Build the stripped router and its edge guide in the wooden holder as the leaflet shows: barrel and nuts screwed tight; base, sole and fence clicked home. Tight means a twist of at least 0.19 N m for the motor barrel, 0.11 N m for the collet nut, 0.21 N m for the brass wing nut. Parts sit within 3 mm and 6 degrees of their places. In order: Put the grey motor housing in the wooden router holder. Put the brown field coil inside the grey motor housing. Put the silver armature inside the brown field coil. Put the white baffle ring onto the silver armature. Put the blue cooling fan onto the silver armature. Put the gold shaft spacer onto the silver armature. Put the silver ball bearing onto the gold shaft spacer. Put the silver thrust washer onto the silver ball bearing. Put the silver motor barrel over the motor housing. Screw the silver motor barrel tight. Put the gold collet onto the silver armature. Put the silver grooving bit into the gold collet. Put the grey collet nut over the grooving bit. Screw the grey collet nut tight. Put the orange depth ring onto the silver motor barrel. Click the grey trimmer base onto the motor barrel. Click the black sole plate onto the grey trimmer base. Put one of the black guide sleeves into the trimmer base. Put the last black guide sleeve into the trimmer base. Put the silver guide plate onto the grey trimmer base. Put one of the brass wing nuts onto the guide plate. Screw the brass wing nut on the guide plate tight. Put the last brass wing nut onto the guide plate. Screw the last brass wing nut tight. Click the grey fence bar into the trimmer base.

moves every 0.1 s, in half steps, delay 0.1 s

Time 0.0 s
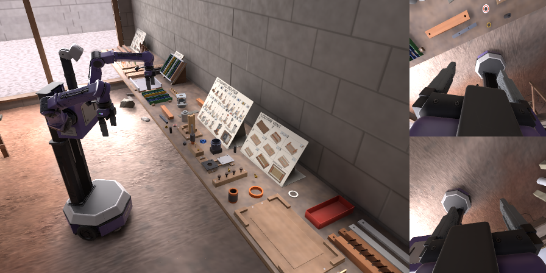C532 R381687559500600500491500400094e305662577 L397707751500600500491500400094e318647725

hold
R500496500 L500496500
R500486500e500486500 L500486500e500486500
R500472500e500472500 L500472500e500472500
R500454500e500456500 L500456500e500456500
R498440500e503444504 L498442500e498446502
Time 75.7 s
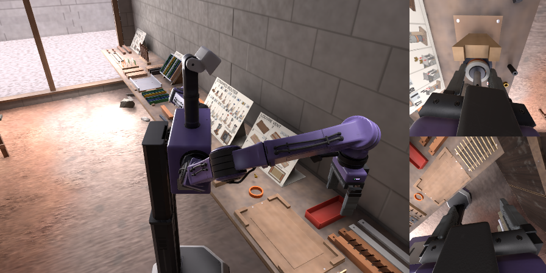C532 R597650400500600500501500400094e519625409 L466757723500600500405500469051e459678643

L500502500500500500518
hold
hold
hold
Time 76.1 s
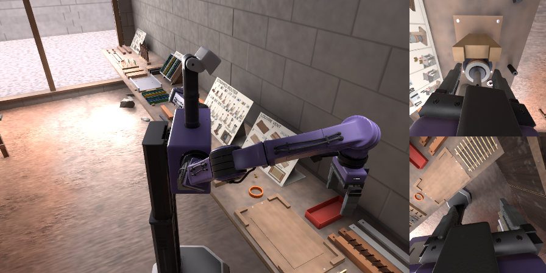C532 R597650400500600500501500400094e519625409 L466758723500600500405500469069e459678643

hold
L500498500
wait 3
L500478500
L500454500
L500418498
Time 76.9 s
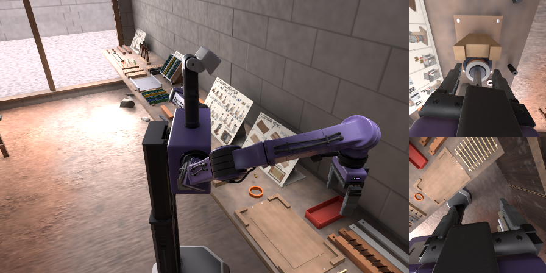C532 R597650400500600500501500400094e519625409 L466756724500600500405500469069e459678643

L503392495500502500500
L525380488500506500500
L552384481500510500500
L585408470500518500500e484450484
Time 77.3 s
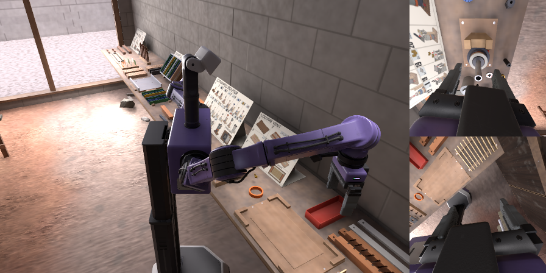C532 R596650400500600500501500400094e519625409 L467740723500600500404500471069e456670641

L610436460500522500500
L626462450500528500500
L631476443500528500500
L633482437498530500500
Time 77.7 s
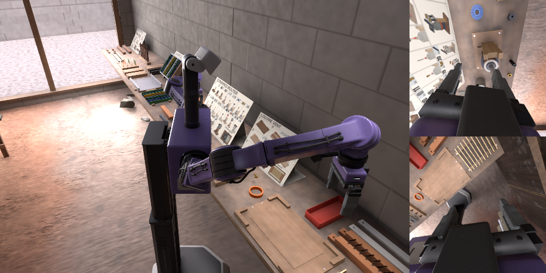C532 R597650400500600500501500400094e519625409 L484730717500600501402500482069e453662639

L630484431498530498500
L627484426498530498500
L624486422498530498500
L622484416500532500500
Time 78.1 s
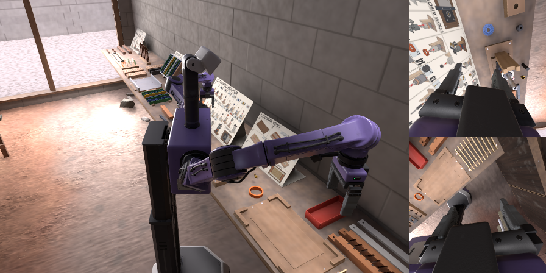C532 R597650400500600500501500400094e519625409 L504727706500600501400500498069e454658639

L619484413500532500500
L614484407500532500500
L609484402498532498500
L605484398498532498500
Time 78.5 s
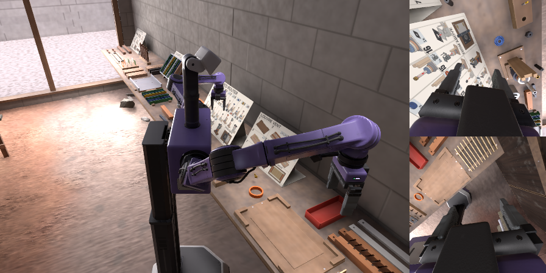C532 R597650400500600500501500400094e519625409 L523725692500600501401500516069e457656640

L600484393498532498500
L594484390500534500500
L589484385500534500500
L582482381500536500500
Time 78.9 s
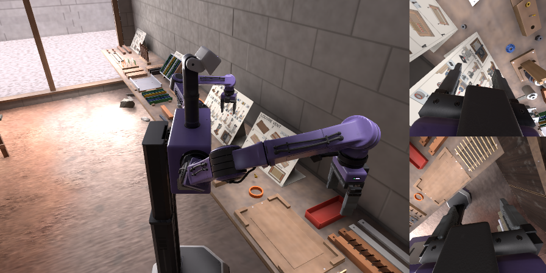C532 R597650400500600500501500400094e519625409 L538722675500600501406500533069e461656642

L576482376498536500500
L569482375498536500500
L564482378498534500500
L554484395500530500500
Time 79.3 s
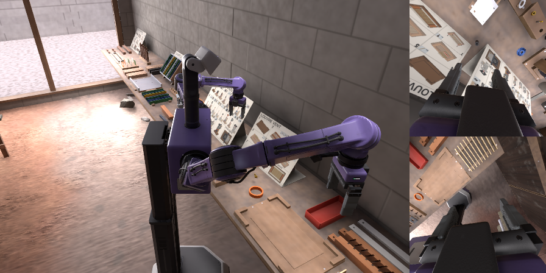C532 R597650400500600500501500400094e519625409 L550719656500600501414500551069e466657644

L541488418500524500500
L525492448
L512496472
hold
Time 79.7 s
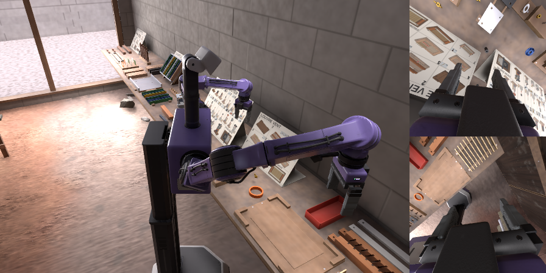C532 R597650400500600500501500400094e519625409 L557717643500600501421499561069e472659647

hold
hold
hold
B500500498
B499500492
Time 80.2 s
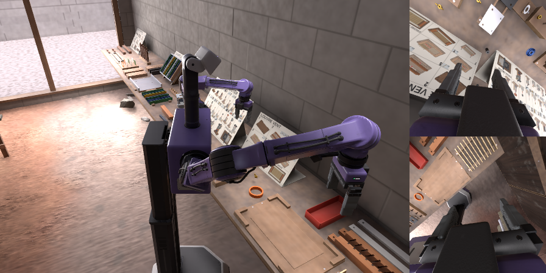C532 R597650400500600500501500400094e519625409 L557717642500600501421500561069e473659647

B497500483
B495500474
R495500497 L500498498 B494500465
B493500457
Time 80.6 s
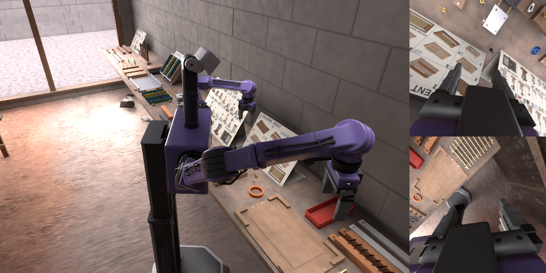C532 R589650393500600500495500400094e513625407 L562717638500600500425500566069e477659647

R497500496 B491500449
L502500498 B490501442
B489501436
R496498499 B488501431
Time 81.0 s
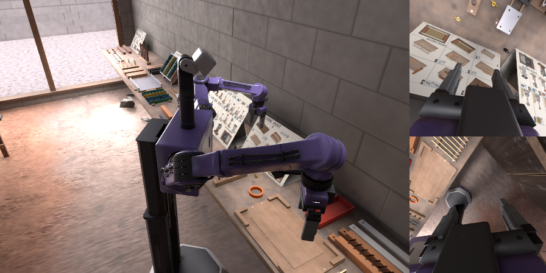C532 R568650379500600500482500402094e493625403 L575717625500600501434500575069e493659646

B487501427
B487501422
R498500500 L500500500 B486501419
B486501417
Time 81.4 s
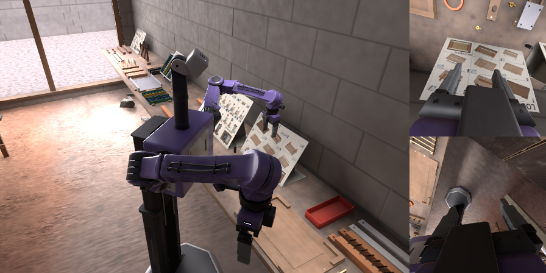C532 R530650363500600500461500408094e462625402 L590717601500600501452500587069e515659639

R498500500 B486501416
L500500500498502500500 B486501416
B485501417
B486501419
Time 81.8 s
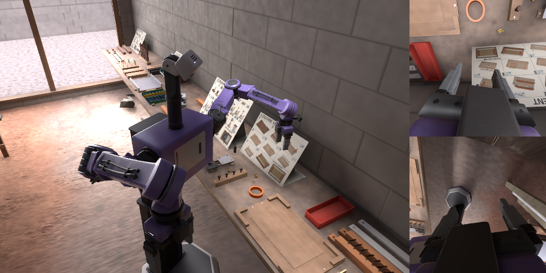C532 R479650354500600500437500422094e428625410 L602717567500600500478500598069e538660626

B487501422
B487501426
B488501431
B489501436
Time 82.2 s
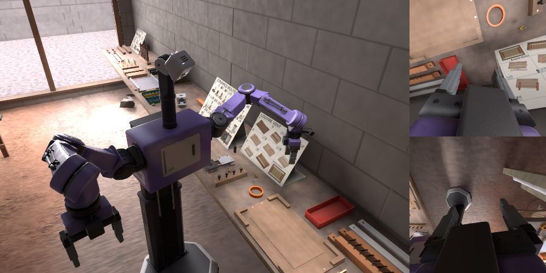C532 R436650358500600500421500438094e399625424 L605717538500600500501500600069e556660609

L500500502 B490501442
R502500500 L500500502 B491501450
R504500499 B493501458
B494501466
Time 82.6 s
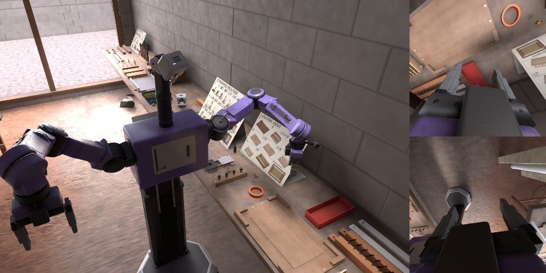C532 R409650366500600500413500451094e380625439 L602717518500600500516500599069e566660594

B496501473
L502500502500498498500 B497500482
R504500499 L501500504 B498500491
B497500499
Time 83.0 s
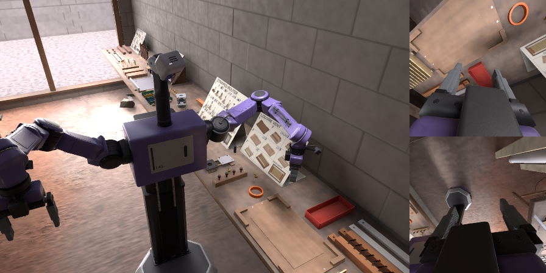C532 R395650372500600500409500458094e372625447 L600717508500600500524500597069e570660587

L500500502500500500500 B491500502
B482500505
L499498504 B473500507
B465500510
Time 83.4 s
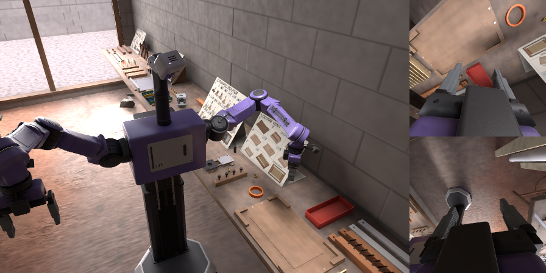C532 R394651376500600500409500458094e370625451 L598718512500600500524500597069e568659590

B457500512
B450500513
B444499514
R498498502 B439499515
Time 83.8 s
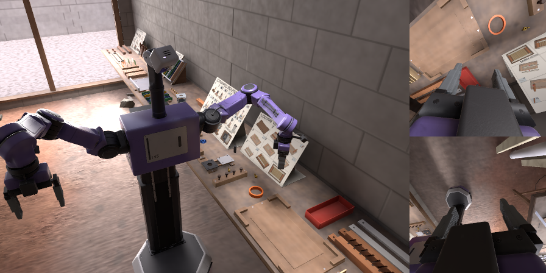C532 R390650392500600500410500456094e365625464 L591717535500600500521500598069e559659609

B434499515
B431499514
B429499515
B428499515
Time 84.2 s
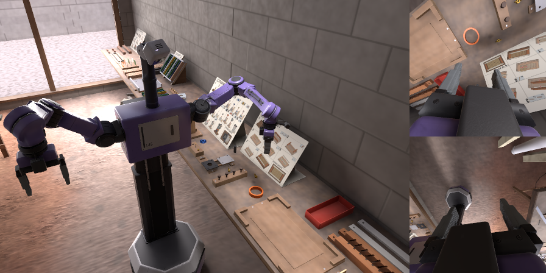C532 R384650415500600500413500452094e356625485 L578717567500600500516500599069e544659639

B428499516
B429499516
B431499515
L500500500 B435499514
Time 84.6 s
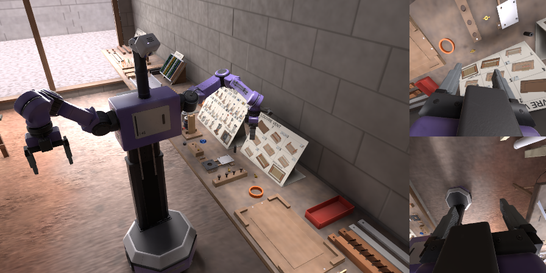C532 R376650440500600500415500448094e346625508 L563717600500600500512500599069e526659670

B440499513
B445499511
B451500510
B458500508
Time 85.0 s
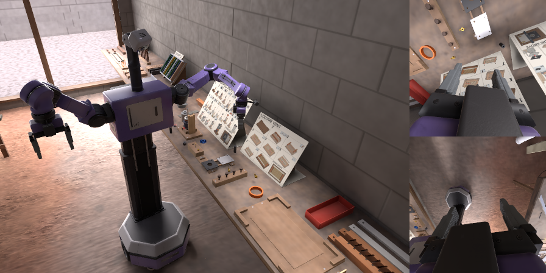C532 R370650458500600500417500445094e335625528 L551717624501600500508500600069e509659697

B465500507
B474500507
B483500504
B492500502
